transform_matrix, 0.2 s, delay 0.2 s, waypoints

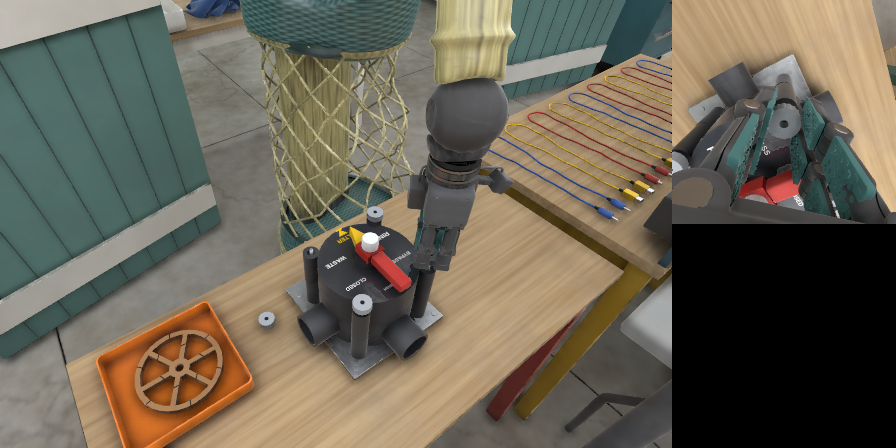R 602 -566 175, 0 0 -100, 53 -85 0, 24. Camera 749 -975 645, -45 55 -71, 77 63 0
matrix: 0.850 0.526 0.004 0.602 0.526 -0.850 -0.003 -0.566 0.002 0.004 -1.000 0.175; gripper: 0.024

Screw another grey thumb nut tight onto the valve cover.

matrix: 0.850 0.526 0.004 0.602 0.526 -0.850 -0.002 -0.566 0.002 0.004 -1.000 0.164; gripper: 0.014
